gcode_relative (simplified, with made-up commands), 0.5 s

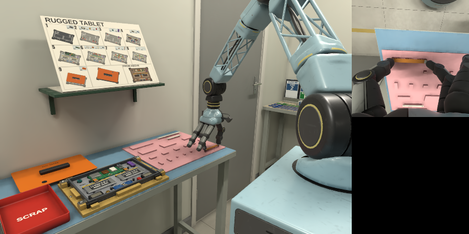R 610 -351 42, 1 1 -100, 8 100 1, 83, tips 0 -54 176, 30 125 157, 0 52 178, -30 124 157. Base. Camera -9 570 461, 66 -71 -25, -73 -68 0

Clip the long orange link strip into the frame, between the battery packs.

G91 G1 X0.2 Y-0.3 Z-3.9 A0.0 B0.0 C0.0 S78.5
M100 (thumb) 0.0 3.9 -0.1
M100 (middle) 0.0 -3.5 0.0
